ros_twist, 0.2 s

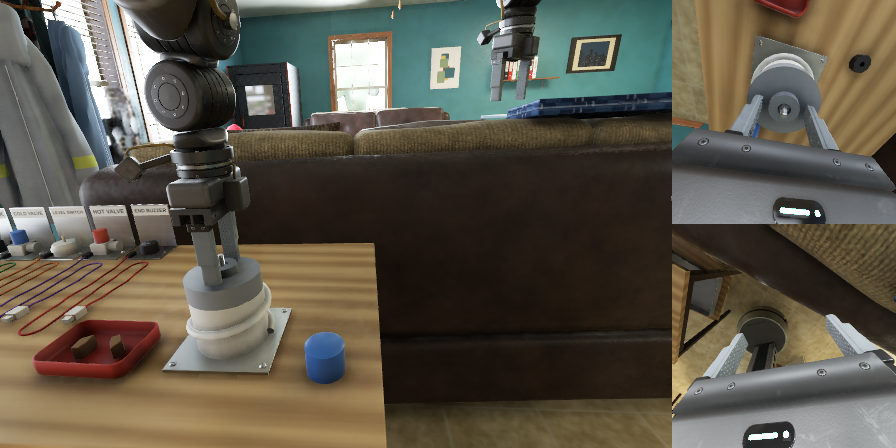R 487 -334 316, 0 0 -100, 0 -100 0, 110. L 519 368 120, 0 0 -100, 74 -68 0, 58. Camera 105 500 311, 74 -59 -33, -64 -77 -5

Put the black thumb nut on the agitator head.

right_twist: {linear: {x: 0.000, y: 0.000, z: 0.000}, angular: {x: 0.00, y: 0.00, z: 0.00}}
right_gripper: {position: 0.110}
left_twist: {linear: {x: 0.001, y: 0.000, z: 0.069}, angular: {x: 0.00, y: 0.00, z: 0.00}}
left_gripper: {position: 0.058}
